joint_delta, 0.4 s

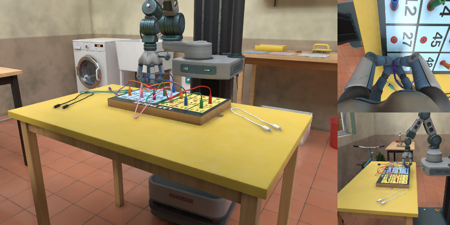R joints 101 -106 18 137 0 24 56, 296 -140 55, 1 0 -100, 63 -78 1, 17, tips 0 -18 155, 15 0 154, 0 18 155, -17 0 155. Torso joints 573. Base. Camera 1447 556 349, -84 -44 -31, -46 89 -1

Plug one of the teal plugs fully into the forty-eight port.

R500501491500499509499516t500492503i512500504m500508502r492500502 B500500500
